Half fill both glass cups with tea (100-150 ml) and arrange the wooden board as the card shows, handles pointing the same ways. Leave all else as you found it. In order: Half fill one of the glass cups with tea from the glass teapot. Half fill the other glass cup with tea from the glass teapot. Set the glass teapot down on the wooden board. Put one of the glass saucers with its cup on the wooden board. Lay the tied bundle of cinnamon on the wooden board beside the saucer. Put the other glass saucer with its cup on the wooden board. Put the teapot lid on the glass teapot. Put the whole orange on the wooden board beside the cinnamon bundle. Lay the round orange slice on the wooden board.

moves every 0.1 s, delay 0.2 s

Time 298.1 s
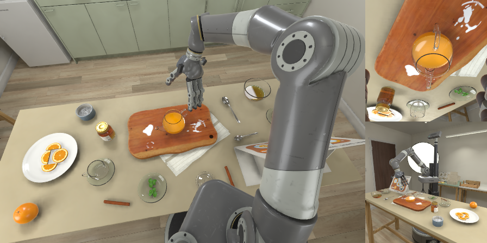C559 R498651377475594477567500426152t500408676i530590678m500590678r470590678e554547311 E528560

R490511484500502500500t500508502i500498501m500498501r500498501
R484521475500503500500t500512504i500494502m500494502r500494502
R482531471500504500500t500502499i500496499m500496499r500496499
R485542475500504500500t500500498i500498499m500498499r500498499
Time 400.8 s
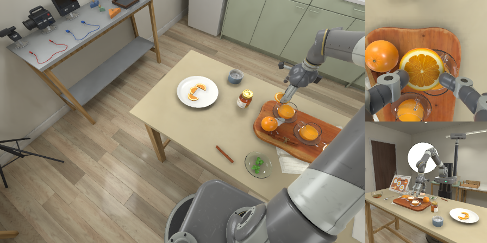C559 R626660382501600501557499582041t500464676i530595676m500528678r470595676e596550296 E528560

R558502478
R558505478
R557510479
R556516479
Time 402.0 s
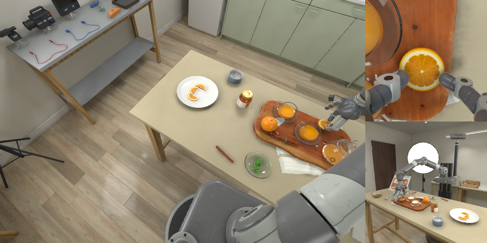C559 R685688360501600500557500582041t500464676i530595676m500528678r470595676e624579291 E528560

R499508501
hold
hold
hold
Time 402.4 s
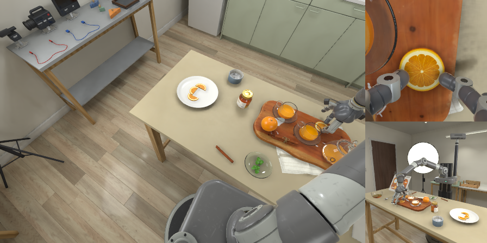C559 R684693360501600500557499582041t500464676i530595676m500528678r470595676e625582292 E528560

hold
R500500500t500503499i500507496m500495498r500507497
Rt500497500i500517491m500505500r500517491
Rt500494500i500521487m500511500r500522487
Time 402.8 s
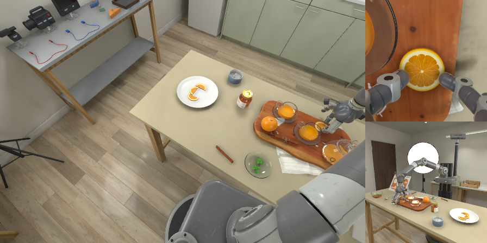C559 R684693360501600500557499582041t500464676i530595676m500528678r470595676e625582292 E528560

Rt500493500i500518488m500512500
Rt500493500i500513490r500514489
Rt500494500i500509493
hold
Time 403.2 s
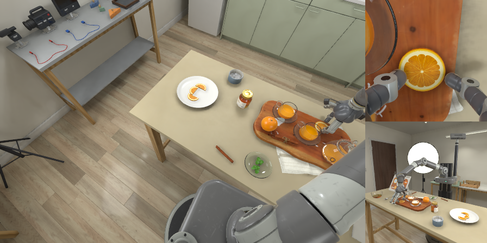C559 R684693360501600500557499582056t500460676i530619662m500538678r470618663e625582292 E528560

R500498500t500499500
R500488500t500501500i500502498
R500476500
R500459500
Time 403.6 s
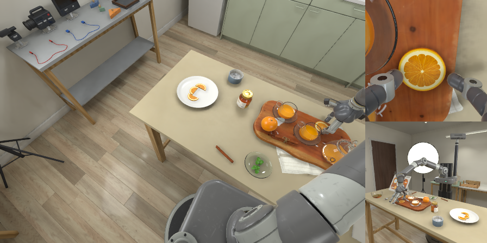C559 R684692360501600500557499582062t500456676i530623659m500541678r470624657e625582292 E528560

R500445500t500501500i500503497
R499435499
R497431497500500501500e489473490
R488434490
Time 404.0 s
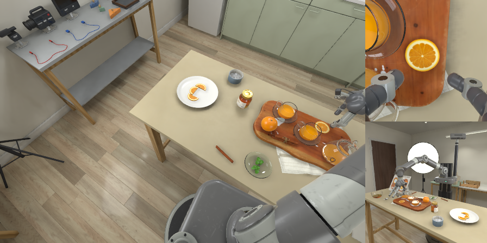C559 R684672360502600501557498582061t500456676i530623659m500541678r470624657e621573290 E528560

R477442480
R466456471
R459469465
R454481460
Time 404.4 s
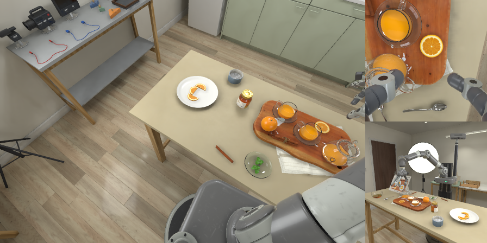C559 R677645354502600502557498582061t500457676i530623659m500541678r470625657e614556282 E528560

R450489457
R447494455498500502500
R446498454
R446502454
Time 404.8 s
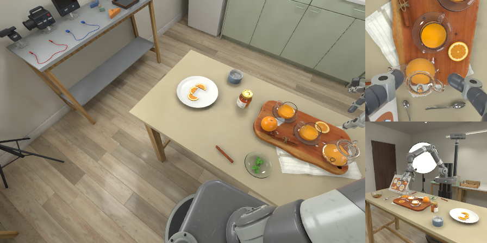C559 R657637336502600501557498582061t500457676i530623659m500541678r470625657e597535267 E528560

R445505453
R448510456
R453515460
R466518470
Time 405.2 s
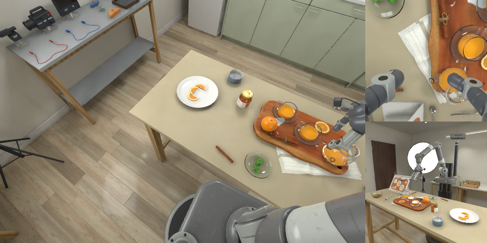C559 R633638316501600501557499582061t500457676i530623659m500541678r470625657e575523255 E528560

R481519483
R492515493
R497507498
hold
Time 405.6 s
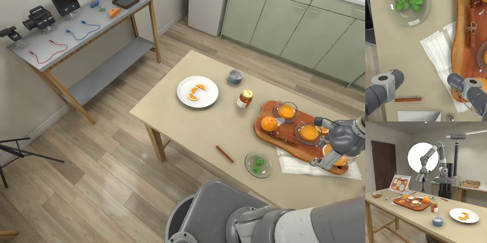C559 R621645305501600501557499582061t500457676i530622659m500541678r470625657e561519250 E528560

hold
R501500500
hold
hold
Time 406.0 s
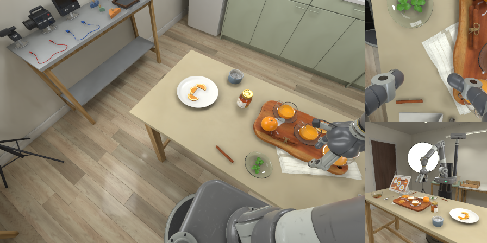C559 R620647304500600500557500582061t500457676i530622659m500541678r470625657e562519250 E528560

hold
hold
hold
hold
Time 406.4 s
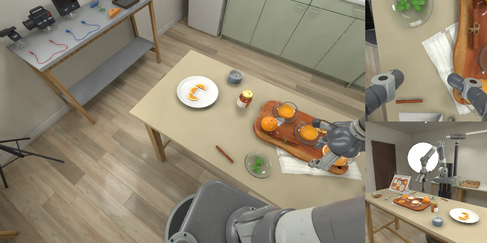C559 R620647304500600500557500582061t500457676i530622659m500541678r470625657e562519250 E528560

hold
hold
hold
hold
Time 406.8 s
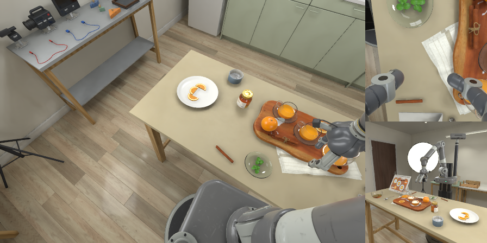C559 R620647304500600500557500582061t500457676i530622659m500541678r470625657e562519250 E528560

done
